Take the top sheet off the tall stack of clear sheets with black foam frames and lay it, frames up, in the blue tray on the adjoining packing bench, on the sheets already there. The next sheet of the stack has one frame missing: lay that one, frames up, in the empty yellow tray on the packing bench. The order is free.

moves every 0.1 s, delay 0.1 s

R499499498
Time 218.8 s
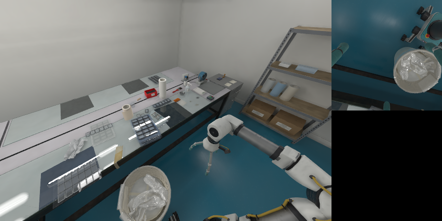C542 R563674330500600500408500460175t500404700i583548700m417548700e620599261 E477542

E508500
E528501
E558503
E591504
E621505
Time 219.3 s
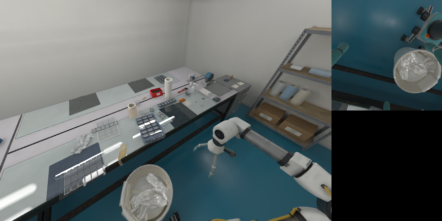C542 R571674324500600500405500469175t500404700i583548700m417548700e623599250 E482542

E644506
E658507
E661507
E655507
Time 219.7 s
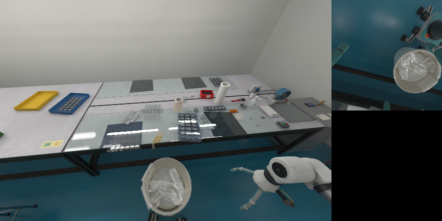C544 R610674274500600500403500523175t500404700i583548700m417548700e616599185 E513544

E639506
E614505
E582504
hold
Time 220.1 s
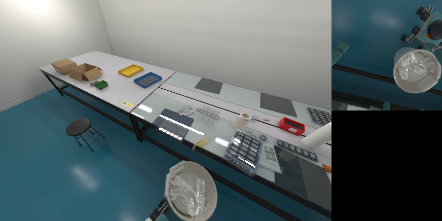C545 R616673205500600500433500574175t500404700i583548700m417548700e570598128 E548545

hold
hold
hold
hold
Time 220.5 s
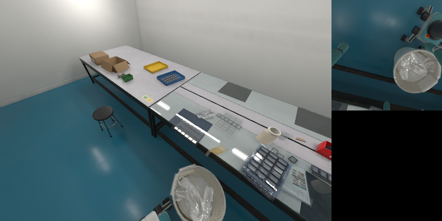C545 R611673187500600500446500584175t500404700i583548700m417548700e553598119 E557546

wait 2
R499500500
R500505501e501505501
R500513501e500512503
R500523502e500519504
R500531502499500501500e501524504
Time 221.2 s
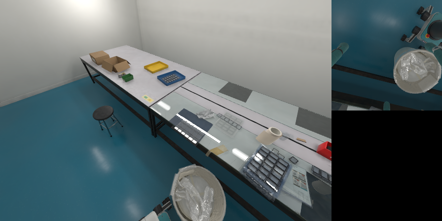C545 R610674186500600500446500584175t500404700i583548700m417548700e552597119 E557546

R500532501e500527503
R499531501e500529503
R499528501e498530501
R498526500e497530501
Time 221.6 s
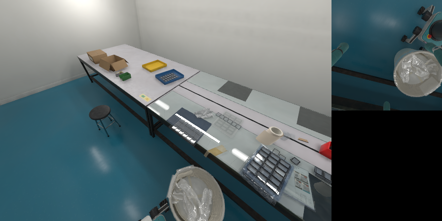C545 R602675181499600499446500584175t500404700i583548700m417548700e543596115 E557546

R498525500e496530501
R497524500500500499500e494530501
R497519500e492529502
R496510499501500499500e491520501
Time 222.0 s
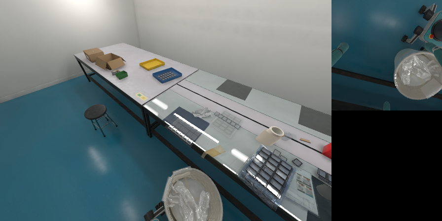C545 R591673174499600499446500584175t500404700i583548700m417548700e530594109 E557546

Re494511501
hold
hold
hold
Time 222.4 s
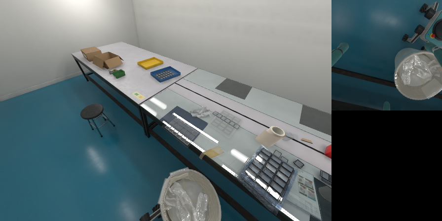C545 R584670169500600500446500584175t500404700i583548700m417548700e521593105 E557546

hold
E490499
E469496
E439492
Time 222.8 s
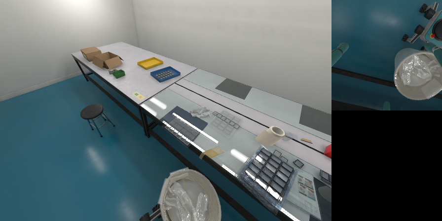C545 R585670170500600500446500584175t500404700i583548700m417548700e522593105 E557546

E407488
E378485
E355483
E339481
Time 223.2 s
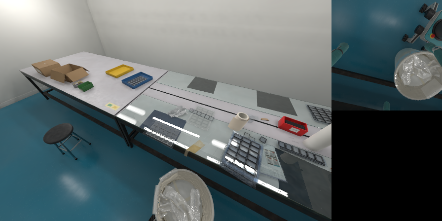C543 R599671198500600500422500563175t500404700i583548700m417548700e560594117 E539543

E332480
E334480
E344481
E362483
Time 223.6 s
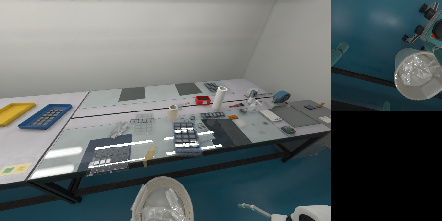C539 R597672266500600500400500499175t500404700i583548700m417548700e618595178 E500539

E387486
E419490
E452494
hold
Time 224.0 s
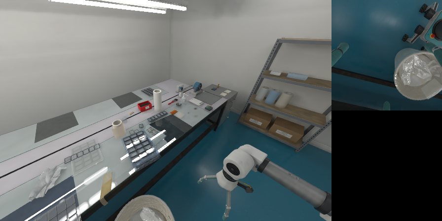C535 R566674308500600500414500450175t500404700i583548700m417548700e628596242 E470535

hold
hold
hold
hold
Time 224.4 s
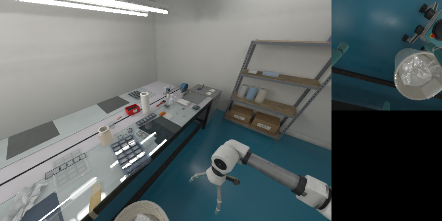C535 R560674312500600500418500443175t500404700i583548700m417548700e626597252 E465535

hold
R496499500502498500500t500503500i497499500m503499500e503506507
R491500501503495500500t500509500i492496500m508496500e505510512
R484500503506491500500t500512500i490494500m510494500e507515519
R479501504507488501500t500511500i491494500m509494500e505513520
R473501505510485501500t500511500i491494500m509494500e502509519
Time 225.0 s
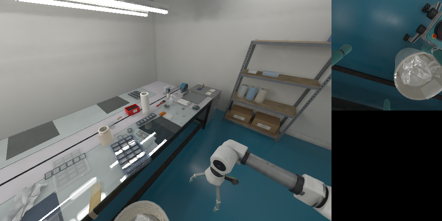C535 R558674313500600503421501439161t500413700i575544700m425544700e627598254 E465535

R469501506511483501500t500511500i491495500m509495500e498504517
R465501508512481502500t500511500i491495500m509495500e496502517
R464502509512480502500t500511500i490495500m510495500e495501517
R464502509513480502500t500511500i490495500m510495500e495502516
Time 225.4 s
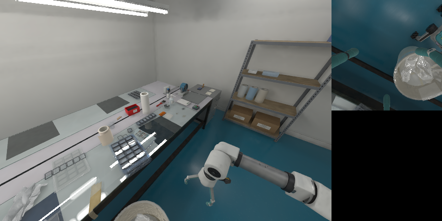C535 R548675316497599514433508427133t500428700i563537700m437537700e626600260 E465535

R464502508513480502500t500511500i490494500m510494500
R464503508513480502500t500511500i490494500m510494500
R464502509513479502500t500511500i490494500m510494500
R464502509513479502500t500511500i490494500m510494500
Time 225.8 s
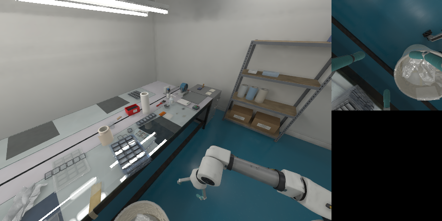C535 R536676321491596526451519415104t500443700i551529700m449529700e624599265 E465535

R464502509513479502500t500512500i490494500m510494500
R464503509513480502500t500512500i490494500m510494500
R465503509513480502500t500512500i490494500m510494500
R465503509513480502500t500512500i489494500m511494500
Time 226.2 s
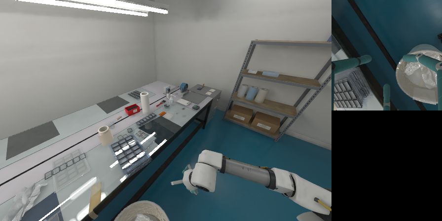C535 R524677325482591537471531409073t500458700i538522700m462522700e620598270 E465535

R465502509513480502500t500513500i489494500m511494500
R465503509513479502500t500513500i489494500m511494500
R465503509513479502500t500506500i490494500m510494500
R465503510513479502500t500505500i495497500m505497500
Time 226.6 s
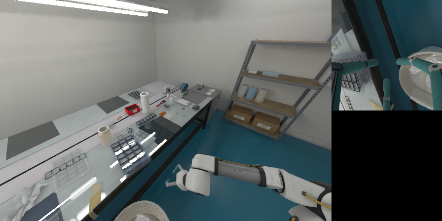C535 R512677329472585544491543410041t500475700i524514700m476514700e617598275 E465535

R465503510513480502500t500504499i497498499m503498499
R465503511513480502500t500511497i490494496m510494496
R465503511513480502500t500500499i499499500m501499500
R465503511513479502500t500497501
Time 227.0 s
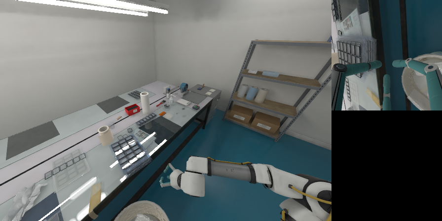C535 R500679333460578548511556418024t500483699i516509698m484509698e613598280 E465535

R466503511513479502500
R466503511513479502500
R466503511513480502500
R465503512513480502500
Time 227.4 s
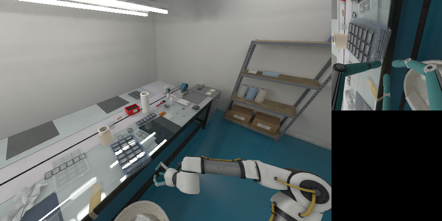C535 R488679337447570547528567431027t500480699i517510700m483510700e609600287 E465535

R465503512513480502500
R465503513513480502500
R466503513513480502500
R467504515513479502500
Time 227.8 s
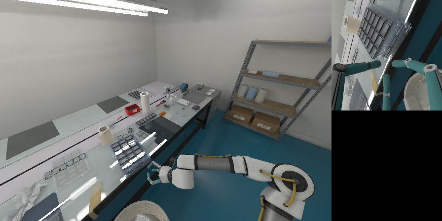C535 R476680341435563543540576449027t500480700i517510700m483510700e604603294 E465535

R468504516513479502500
R467504520512481502500
R464504525510484502500
R459505532507490502500
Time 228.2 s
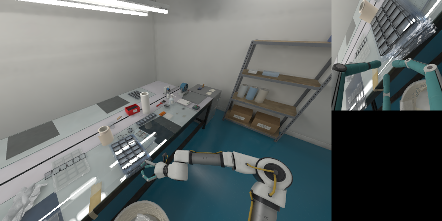C535 R464681346425556536548583471027t500480700i517510700m483510700e600610302 E465535

R454506540
R453506546502498501500
R453506550
R456507552
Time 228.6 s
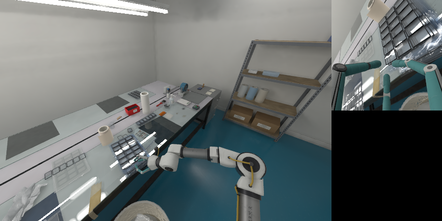C535 R450683358422554532550584480027t500480700i517510700m483510700e589618313 E465535

R459508551
R464512544
R469516537
R475522530
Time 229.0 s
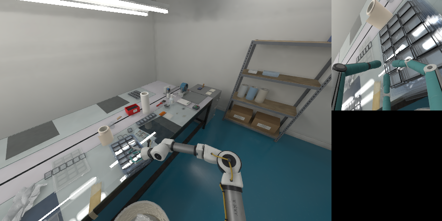C535 R437686375422554531550584480027t500480700i517510700m483510700e576629322 E465535

R479525524
R484524519
R488520513
R493512508
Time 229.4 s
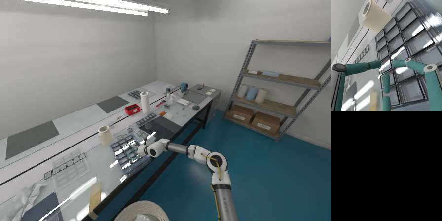C535 R429694384422554531550584480027t500480700i517510700m483510700e567638326 E465535

hold
hold
hold
hold
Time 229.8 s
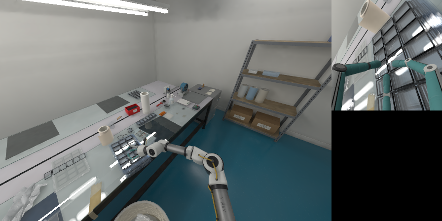C535 R428698387421553532549585480027t500480700i517510700m483510700e565642327 E465535

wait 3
R499497496
hold
hold
R500497497
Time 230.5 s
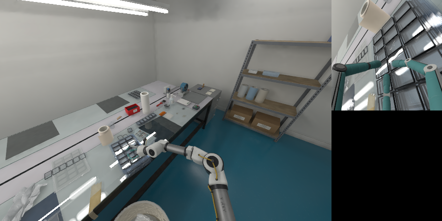C535 R427697386421553532549585480027t500480700i517510700m483510700e565641327 E465535

hold
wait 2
R500499498
R500500497
R501502496
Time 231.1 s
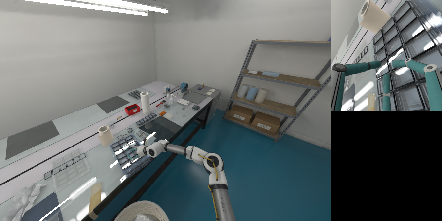C535 R427697386421553532549585480027t500480700i517510700m483510700e565641327 E465535

R501503496500499500500
R501504496
R501504496
R502504496500499500500
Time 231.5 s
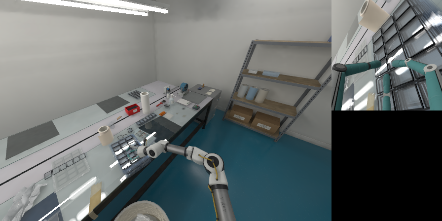C535 R428698386421553531549585480027t500480700i517510700m483510700e566642327 E465535

R502504495
R502504495
R501504496500499500500
R501503496
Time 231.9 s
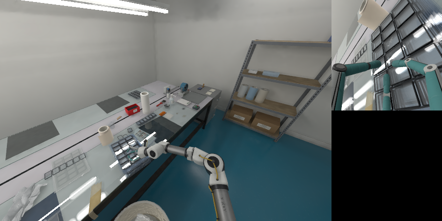C535 R428700385421553531549585481027t500480700i517510700m483510700e567643327 E465535

R501503497
R501503497
R500503498
R500504498
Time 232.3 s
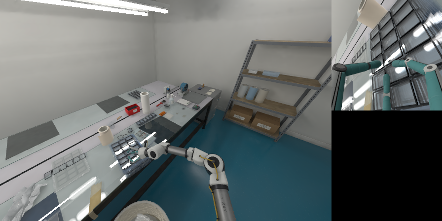C535 R429702384421553530550585481027t500480700i517510700m483510700e567644327 E465535

R499504498
R499504498
R499504498
R500505498i500501500
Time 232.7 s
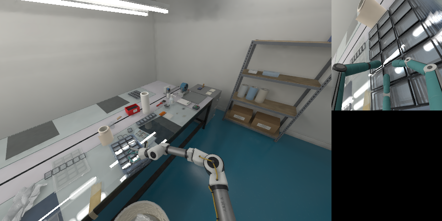C535 R429703384421553530549585481027t500480700i518509699m483510700e567645327 E465535

R500498498i500502500
Ri501504500m500503500
Ri501505501
hold
